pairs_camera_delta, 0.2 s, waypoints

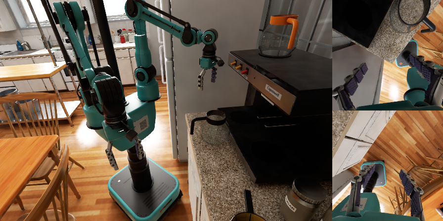R -133 169 587, 9 87 48, -87 31 -39, 74. L 229 -138 949, 7 85 53, -68 43 -60, 116. Camera 643, -7 -85 -52

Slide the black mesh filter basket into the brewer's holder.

R: position x=+74 y=+6 z=-6 rotation rx=-0.8 ry=+7.4 rz=+3.4 grip=-6 | L: position x=+0 y=+0 z=+0 rotation rx=-0.1 ry=+0.0 rz=+0.0
